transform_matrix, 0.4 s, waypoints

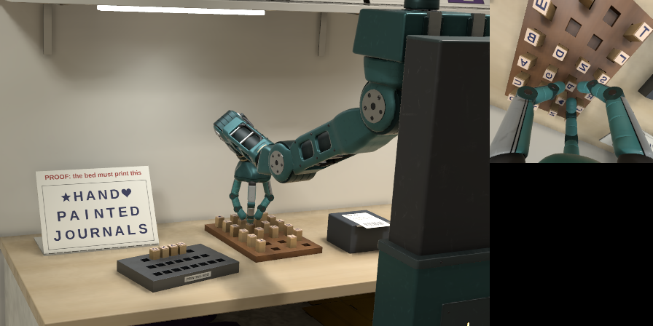R 640 9 66, 0 0 -100, -7 100 0, 24, tips 0 -21 152, 17 10 152, -18 10 153. Base. Camera -1148 892 649, 88 -42 -22, -42 -90 5
matrix: -0.997 -0.075 0.000 0.640 -0.075 0.997 0.000 0.009 0.000 0.000 -1.000 0.066; gripper: 0.024; thumb: 0.000 -0.021 0.152; index: 0.017 0.010 0.152; middle: -0.018 0.010 0.153
base: 0.000 0.000 0.000

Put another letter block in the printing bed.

matrix: -0.997 -0.078 0.000 0.641 -0.078 0.997 0.001 0.010 0.000 0.001 -1.000 0.044; index: 0.017 0.011 0.153; middle: -0.017 0.011 0.152
